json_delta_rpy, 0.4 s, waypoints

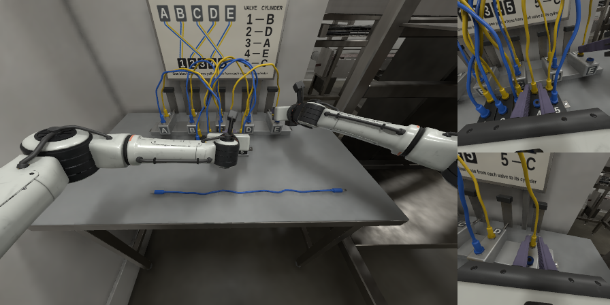R 776 -215 109, 90 8 -43, 9 -100 0, 21. L 657 -7 77, 91 -6 -42, -6 -100 0, 21. Base. Head 0 43. Camera 153 0 438, 73 0 -68, 0 -100 0

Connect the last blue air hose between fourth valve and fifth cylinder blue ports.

{"right": {"position": {"x": -91.2, "y": -13.0, "z": 15.7}, "rotation": {"roll": -2.3, "pitch": 11.4, "yaw": 7.1}}, "left": {"position": {"x": -108.2, "y": 24.9, "z": 17.2}, "rotation": {"roll": 2.3, "pitch": 12.6, "yaw": -7.6}}, "base": {"forward": 0.1, "left": 0.0, "turn_left": 0.0}}
